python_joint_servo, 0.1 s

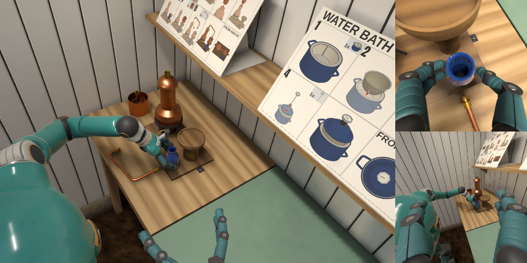R joints 49 60 51 129 -46 77 -87, 311 -222 415, 21 98 -6, 97 -22 -10, 126, tips 0 -75 146, 12 74 147, -12 74 147. L joints 51 60 -15 129 50 -84 122, 529 206 51, 57 -23 -79, -40 -92 -2, 61, tips 0 40 145, 12 -39 146, -12 -39 146. Torso joints 377. Base. Camera 149 -467 966, 42 57 -71, 83 -55 5
right.servo_j([0.852, 1.049, 0.887, 2.251, -0.809, 1.347, -1.526])
right.gripper.move(0.126)
right.move_thumb(0.000, -0.075, 0.146)
right.move_index(0.012, 0.074, 0.147)
right.move_middle(-0.012, 0.074, 0.147)
left.servo_j([0.886, 1.039, -0.268, 2.249, 0.875, -1.458, 2.131])
left.gripper.move(0.061)
left.move_thumb(0.000, 0.040, 0.145)
left.move_index(0.012, -0.039, 0.146)
left.move_middle(-0.012, -0.039, 0.146)
torso.move(0.377)
base.move(0.000, 0.000, 0.000)

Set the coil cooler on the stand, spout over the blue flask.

left.servo_j([0.883, 1.049, -0.253, 2.265, 0.889, -1.469, 2.137])
left.move_thumb(0.000, 0.039, 0.145)
left.move_index(0.012, -0.038, 0.146)
